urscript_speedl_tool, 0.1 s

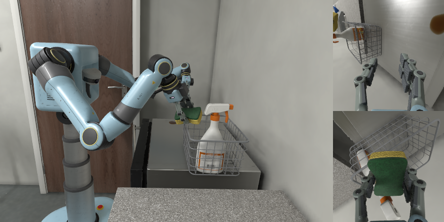R 93 252 763, 48 82 30, 26 -46 85, 51. L 136 287 1229, 3 64 -77, -2 77 64, 47. Camera 1340, 1 30 96, 100 -4 0

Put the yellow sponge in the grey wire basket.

speedl(in_tool([-0.109, 0.177, 0.168, 0.26, -0.03, 0.61]), a=5) # right
rq_move(138) # right
speedl(in_tool([0.000, 0.000, -0.001, 0.00, 0.00, 0.00]), a=5) # left
rq_move(141) # left
